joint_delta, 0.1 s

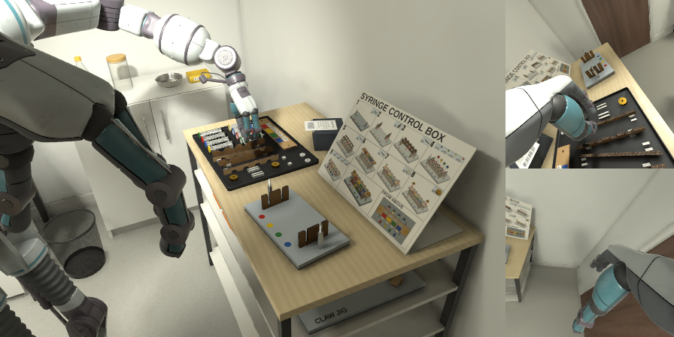R joints 76 68 -35 120 -109 96 -139, 591 -364 534, 0 0 -100, 100 0 0, 119, tips 21 -14 152, 30 130 154, 6 130 155. L joints 38 84 -51 96 115 -42 -58, 539 545 122, 1 1 -100, -66 75 0, 13, tips 21 -41 153, 33 -75 155, 9 -75 154. Torso joints 556. Base. Camera 769 -581 729, -16 82 -54, 99 14 -7

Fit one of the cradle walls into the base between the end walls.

R501499499499499501500500 L493484510449553433376501t500500500i500499500m500499500 B500500500
